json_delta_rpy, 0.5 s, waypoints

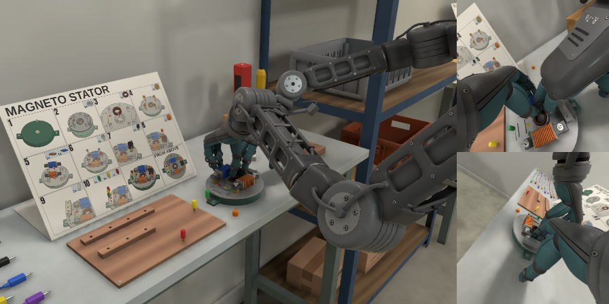R 605 65 36, 3 5 -100, 20 98 5, 86, tips 15 -4 125, 24 97 125, 6 97 125, -10 40 66. L 646 140 50, 0 -7 -100, -100 4 0, 30, tips 15 -25 125, 23 -69 126, 6 -70 126, -10 -40 65. Base. Camera 19 872 529, 59 -70 -41, -76 -65 1

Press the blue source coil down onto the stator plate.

{"right": {"position": {"x": -2.4, "y": -2.5, "z": -14.6}, "rotation": {"roll": -2.8, "pitch": 1.6, "yaw": -1.2}, "grip": 0.94, "thumb": {"thumb_x": 0.0, "thumb_y": 0.0, "thumb_z": -0.1}, "index": {"index_x": -0.4, "index_y": 0.6, "index_z": 0.0}, "middle": {"middle_x": -4.6, "middle_y": 6.2, "middle_z": 2.2}, "ring": {"ring_x": 0.0, "ring_y": 0.0, "ring_z": 0.4}}, "left": {"position": {"x": -0.6, "y": 1.1, "z": 0.5}, "rotation": {"roll": 0.4, "pitch": 0.3, "yaw": 0.0}, "index": {"index_x": 0.0, "index_y": -0.1, "index_z": -0.5}, "middle": {"middle_x": 0.0, "middle_y": 0.1, "middle_z": -0.4}, "ring": {"ring_x": 0.0, "ring_y": 0.0, "ring_z": 0.1}}}
